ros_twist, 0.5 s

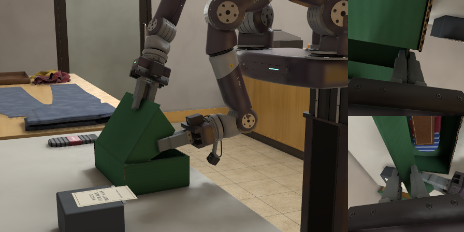R 514 14 994, 39 34 -86, -91 0 -41, 21. L 497 120 917, 98 -2 -19, 3 100 3, 7. Base. Camera 856 1122 1204, -36 -91 -20, -93 37 -1

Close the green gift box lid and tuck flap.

right_twist: {linear: {x: 0.000, y: 0.000, z: 0.000}, angular: {x: 0.00, y: 0.00, z: 0.00}}
right_gripper: {position: 0.019}
left_twist: {linear: {x: 0.000, y: 0.002, z: 0.000}, angular: {x: 0.00, y: 0.00, z: -0.01}}
left_gripper: {position: 0.030}
cmd_vel: {linear: {x: 0.000, y: 0.000}, angular: {z: 0.000}}
